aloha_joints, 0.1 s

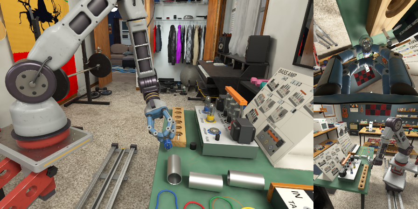R joints 30 39 130 -71 57 106, 511 -355 57, -54 -60 -59, 46 -80 39, 20, tips 18 -17 147, 18 20 147, -18 5 142, -18 -5 142. Torso joints 385. Camera -29 -609 391, 83 44 -34, 47 -88 1
[0.523, 0.689, 2.266, -1.238, 0.989, 1.855, 0.16, 0.018, -0.017, 0.147, 0.018, 0.020, 0.147, -0.018, 0.005, 0.142, -0.018, -0.005, 0.142, 0.385]

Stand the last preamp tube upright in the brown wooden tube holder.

[0.542, 0.609, 2.234, -1.156, 0.937, 1.666, 0.05, 0.018, 0.005, 0.137, 0.018, -0.011, 0.132, -0.018, -0.012, 0.133, -0.018, 0.012, 0.133, 0.385]
